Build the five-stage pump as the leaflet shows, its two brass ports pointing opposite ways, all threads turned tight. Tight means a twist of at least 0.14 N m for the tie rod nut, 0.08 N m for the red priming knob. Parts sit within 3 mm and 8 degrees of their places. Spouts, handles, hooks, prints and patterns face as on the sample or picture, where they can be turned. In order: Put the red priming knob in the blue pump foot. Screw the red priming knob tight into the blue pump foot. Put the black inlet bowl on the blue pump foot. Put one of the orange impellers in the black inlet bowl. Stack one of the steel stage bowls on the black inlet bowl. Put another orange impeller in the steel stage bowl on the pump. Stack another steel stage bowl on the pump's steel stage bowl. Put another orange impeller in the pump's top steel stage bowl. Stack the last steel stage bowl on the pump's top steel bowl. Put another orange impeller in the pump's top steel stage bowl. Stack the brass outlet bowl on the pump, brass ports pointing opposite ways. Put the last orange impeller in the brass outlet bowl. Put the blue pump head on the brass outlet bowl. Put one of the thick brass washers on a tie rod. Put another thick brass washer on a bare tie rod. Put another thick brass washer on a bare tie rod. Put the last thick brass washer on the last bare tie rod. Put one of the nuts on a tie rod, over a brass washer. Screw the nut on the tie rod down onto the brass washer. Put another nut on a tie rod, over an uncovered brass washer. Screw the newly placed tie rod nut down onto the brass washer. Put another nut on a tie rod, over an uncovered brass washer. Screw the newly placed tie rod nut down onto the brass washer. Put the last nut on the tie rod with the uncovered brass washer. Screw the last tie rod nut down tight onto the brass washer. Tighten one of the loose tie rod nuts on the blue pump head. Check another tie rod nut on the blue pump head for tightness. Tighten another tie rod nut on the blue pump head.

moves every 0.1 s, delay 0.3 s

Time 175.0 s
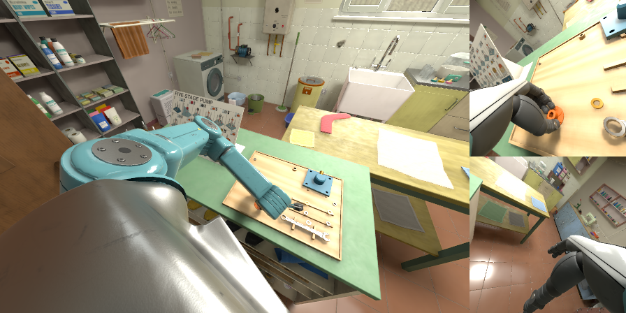C545 R631582193500600500592500539096t515488623i521606624m504606625e573541120 L523646332500600500515500401019t515470625i524436625m506436625e473575348 E553545

Lt501485495i499507497m499507497
Lt501487496i499506498
Li499507498m500507497
Lm500506498
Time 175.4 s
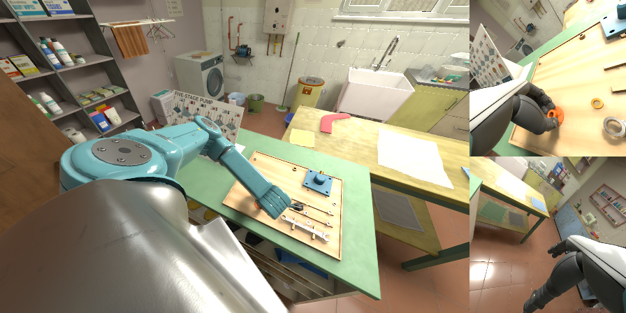C545 R631582193500600500592500539096t515488623i521606624m504606625e573541120 L523646332500600500515500401015t515467624i524437625m507437625e473575348 E553545

hold
hold
L500488500
L499476501e499488506
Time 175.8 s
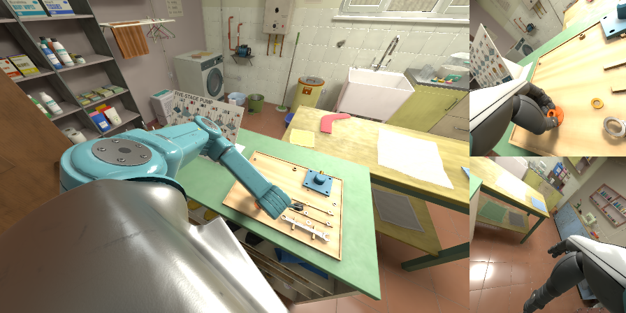C545 R631582193500600500592500539096t515488623i521606624m504606625e573541120 L523646332500600500515500401013t515466624i524438625m506438624e473575348 E553545

L492465505500498500500e491481510
L482461510500496500500e480478511
L468468517500494500500e465478510
L458481523500492500500e453479507
